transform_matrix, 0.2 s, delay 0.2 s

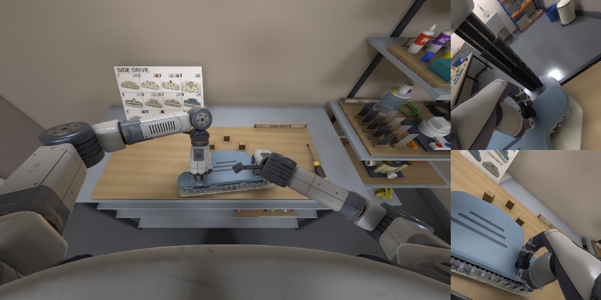R 434 -119 108, 1 1 -100, 100 0 1, 21, tips 16 27 124, 24 62 126, 6 64 125, -10 43 56, -22 41 51. L 410 101 106, 0 0 -100, 100 0 0, 20, tips 16 -29 124, 25 -63 126, 6 -65 125, -10 -43 56, -22 -42 51. Base. Head 0 54. Camera 123 1 674, 58 0 -81, 0 -100 0
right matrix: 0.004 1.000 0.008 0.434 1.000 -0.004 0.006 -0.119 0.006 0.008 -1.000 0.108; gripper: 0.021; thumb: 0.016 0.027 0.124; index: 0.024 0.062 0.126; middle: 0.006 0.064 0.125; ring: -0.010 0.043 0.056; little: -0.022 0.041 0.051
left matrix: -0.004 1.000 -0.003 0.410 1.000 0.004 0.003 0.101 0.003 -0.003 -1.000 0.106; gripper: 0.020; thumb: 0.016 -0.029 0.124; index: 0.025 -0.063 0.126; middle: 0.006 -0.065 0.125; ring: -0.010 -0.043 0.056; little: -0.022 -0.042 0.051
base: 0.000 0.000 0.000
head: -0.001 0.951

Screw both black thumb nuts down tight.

right matrix: -0.283 0.959 -0.008 0.431 0.959 0.283 -0.009 -0.121 -0.006 -0.010 -1.000 0.106; gripper: 0.031; thumb: 0.016 0.021 0.124; index: 0.024 0.068 0.126; middle: 0.006 0.069 0.126; ring: -0.010 0.043 0.055; little: -0.021 0.041 0.051
left matrix: -0.286 0.958 0.004 0.410 0.958 0.286 -0.004 0.096 -0.005 0.003 -1.000 0.108; gripper: 0.029; thumb: 0.016 -0.023 0.124; index: 0.025 -0.068 0.126; middle: 0.007 -0.070 0.125; little: -0.021 -0.042 0.051
head: -0.003 0.950
